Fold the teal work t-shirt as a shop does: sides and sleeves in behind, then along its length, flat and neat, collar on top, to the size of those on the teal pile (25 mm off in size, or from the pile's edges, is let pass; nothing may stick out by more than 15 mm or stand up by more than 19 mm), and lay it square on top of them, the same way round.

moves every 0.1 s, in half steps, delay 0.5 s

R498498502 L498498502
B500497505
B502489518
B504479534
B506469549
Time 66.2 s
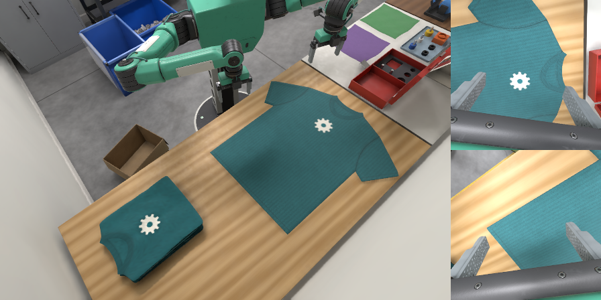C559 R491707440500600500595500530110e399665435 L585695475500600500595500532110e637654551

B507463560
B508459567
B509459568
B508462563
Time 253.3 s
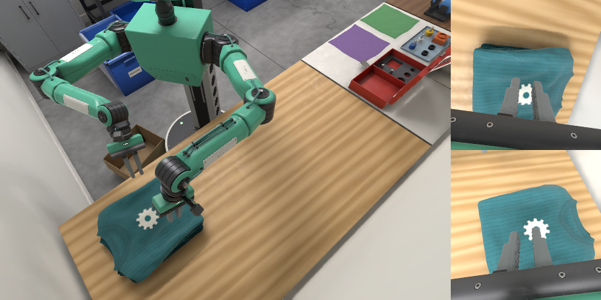C559 R405698347524570433415482451018e318670437 L441701311481596478424472441018e511668395

hold
hold
hold
R492506508500498500500
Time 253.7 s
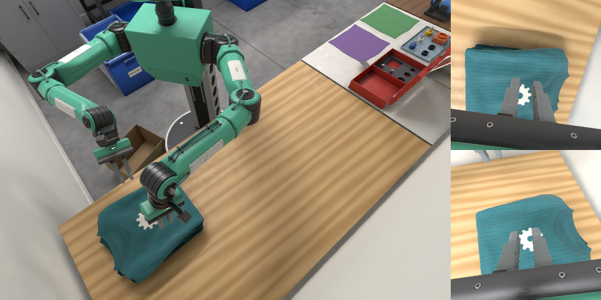C559 R400695342529567432414486450018e314674438 L437699307484596479423475441018e500666392

R483516513500496500500
R469526520502494498500
R459534524502492498500
R450542529502488498500
R446546533504488500500
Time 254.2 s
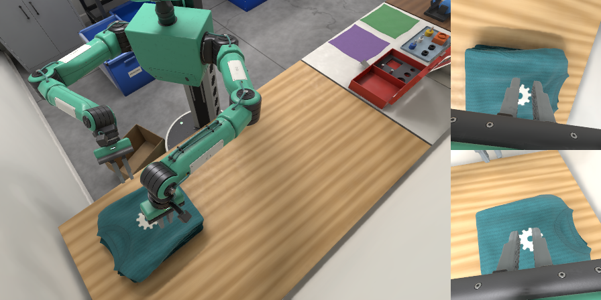C559 R400695342529567431414486450018e314673438 L437699307484596479423474441018e500666392

R442550535504488500500e450532537
R444550535504488500500e452532539
R444552535504488498500e454534541
R444548533504488498500
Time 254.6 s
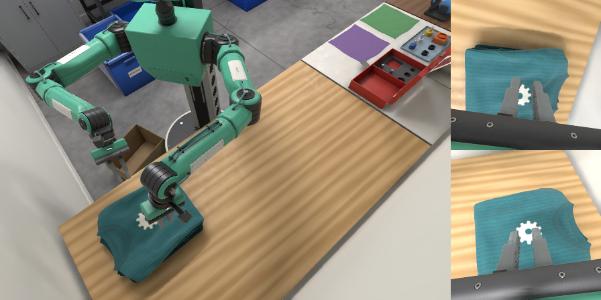C559 R395700346532567433416487447018e307678442 L437699307484596479423474441018e500666392

R448544529504488500500
R458538526502490500500
R469528520502494498500
R477520515502496500500
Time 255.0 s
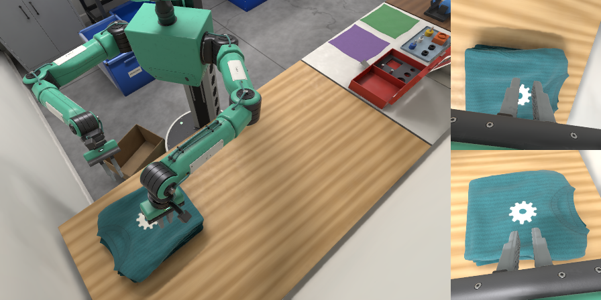C559 R383711352538569438422488439018e295685451 L437699307484596479423474441018e500666392

R487508509
hold
R502498502
hold
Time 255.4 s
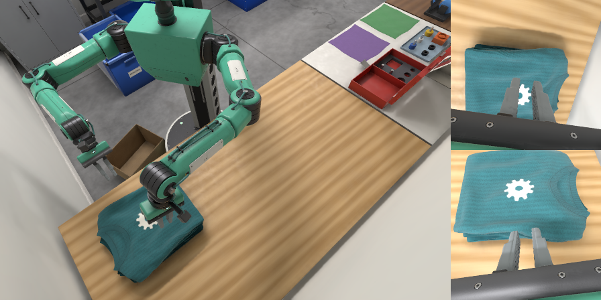C559 R372721358544570443427490432018e287691459 L437699307484596479423474441018e500666392

hold
hold
R502498502
R504498500
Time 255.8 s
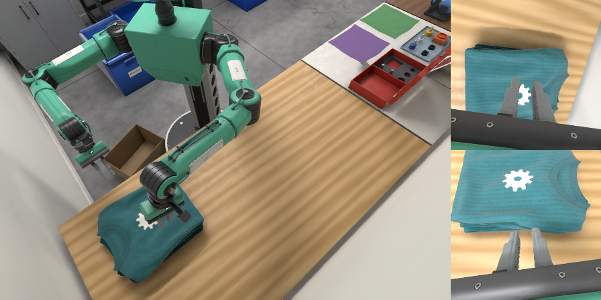C559 R369724360545570445428491431018e285693462 L437699307484596479423474441018e500666392

hold
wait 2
R493500514498500498500
R487504525496498496500
R480510539494498496500
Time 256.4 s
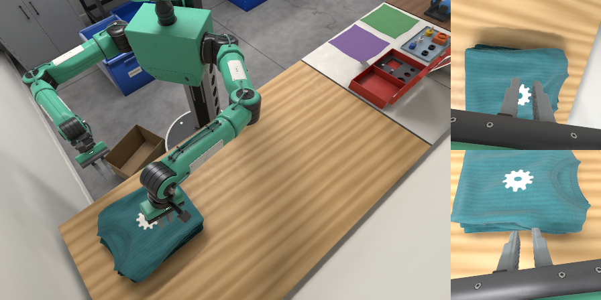C559 R369724360545570445428491431018e285692462 L437699307484596479423474441018e500666392

R475514549492498496500
R469516558490498493500
R464518566488498493500
R464518570488498491500
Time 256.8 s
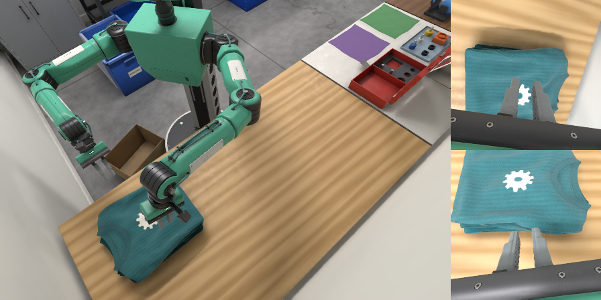C559 R369724361545570444428491431018e284693463 L437699307484596479423474441018e500666392

R464518570488498491500
R464520568488498491500e467512588
R464520568488498493500e471504588
R466518562488500493500
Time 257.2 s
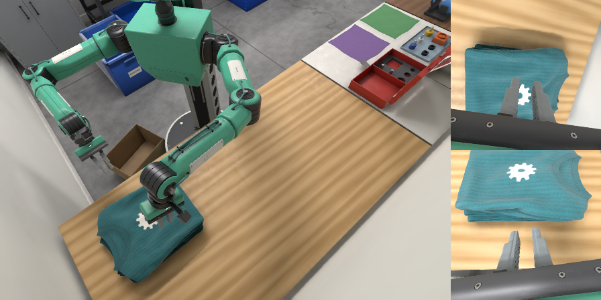C559 R363727370548565441429490430018e277697474 L437699307484596479423474441018e500666392

R473514553490500493500
R480510541494498496500
R486506527496498498500
R495502514
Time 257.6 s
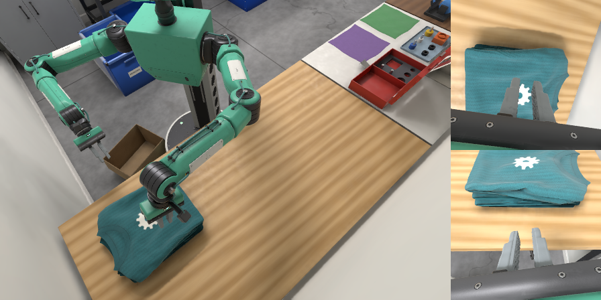C559 R355732385552556436429487431018e269700493 L436699307484596479423474441018e500666392

hold
hold
hold
hold
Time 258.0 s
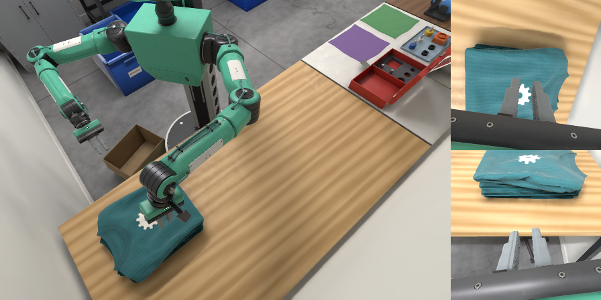C559 R348735396555550433429485431018e265701509 L436699307484596478423474441018e499666392

R504500502
hold
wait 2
R506498500502500502527 L500502508502498500527
R510498497508500504500 L497508514504498498500
